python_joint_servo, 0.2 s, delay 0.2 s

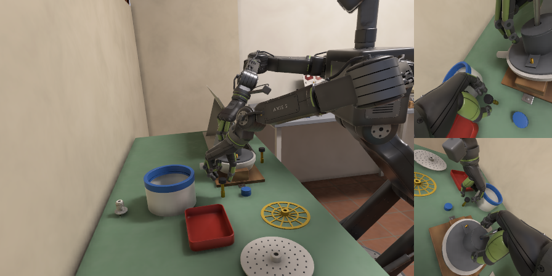R joints 97 18 -100 98 70 -52 46, 491 67 136, 0 0 -100, 73 68 0, 68, tips 15 5 124, 24 88 126, 6 88 125, -10 40 66, -22 39 60. L joints 102 56 -120 100 76 -34 27, 540 243 73, 1 -1 -100, -90 44 -1, 32, tips 15 -23 124, 24 -71 125, 7 -71 126, -10 -41 59, -22 -41 53. Torso joints 400. Base. Camera 535 1030 457, 5 -95 -31, -100 -3 -7
right.servo_j([1.701, 0.314, -1.749, 1.705, 1.221, -0.915, 0.807])
right.gripper.move(0.068)
right.move_thumb(0.015, 0.005, 0.124)
right.move_index(0.024, 0.088, 0.126)
right.move_middle(0.006, 0.088, 0.125)
right.move_ring(-0.010, 0.040, 0.066)
right.move_little(-0.022, 0.039, 0.060)
left.servo_j([1.788, 0.972, -2.091, 1.750, 1.332, -0.600, 0.474])
left.gripper.move(0.032)
left.move_thumb(0.015, -0.023, 0.124)
left.move_index(0.024, -0.071, 0.125)
left.move_middle(0.007, -0.071, 0.126)
left.move_ring(-0.010, -0.041, 0.059)
left.move_little(-0.022, -0.041, 0.053)
torso.move(0.400)
base.move(0.000, 0.000, 0.000)

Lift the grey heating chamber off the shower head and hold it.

right.servo_j([1.688, 0.312, -1.754, 1.706, 1.202, -0.909, 0.817])
right.gripper.move(0.067)
right.move_index(0.023, 0.088, 0.125)
right.move_middle(0.006, 0.089, 0.125)
right.move_ring(-0.010, 0.040, 0.065)
right.move_little(-0.021, 0.038, 0.059)
left.servo_j([1.853, 0.993, -2.053, 1.773, 1.412, -0.683, 0.424])
left.gripper.move(0.033)
left.move_thumb(0.015, -0.022, 0.124)
left.move_index(0.024, -0.070, 0.125)
left.move_ring(-0.010, -0.041, 0.064)
left.move_little(-0.022, -0.040, 0.057)
